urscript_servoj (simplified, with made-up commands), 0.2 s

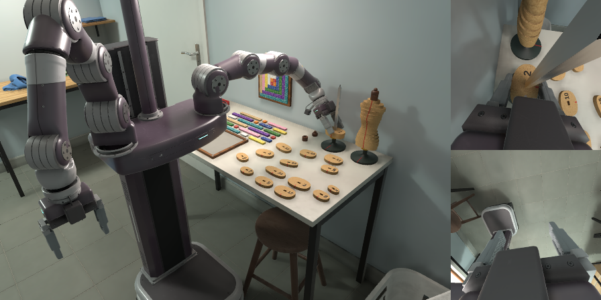R joints 41 14 17 116 0 32 -41, 306 -400 1006, 0 0 -100, 0 -100 0, 94. L joints 85 81 6 42 -130 -62 60, 258 720 851, 67 -6 -74, -10 -99 0, 56. Torso joints 746. Base. Camera 941 -494 1514, -67 56 -49, 66 75 -6
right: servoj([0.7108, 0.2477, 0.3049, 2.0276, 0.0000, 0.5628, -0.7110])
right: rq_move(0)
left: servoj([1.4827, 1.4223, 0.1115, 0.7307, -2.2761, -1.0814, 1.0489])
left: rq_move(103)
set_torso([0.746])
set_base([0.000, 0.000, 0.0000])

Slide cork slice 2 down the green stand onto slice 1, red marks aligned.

left: servoj([1.4837, 1.4225, 0.1130, 0.7318, -2.2757, -1.0804, 1.0464])
left: rq_move(62)
set_base([0.000, 0.000, -0.0002])
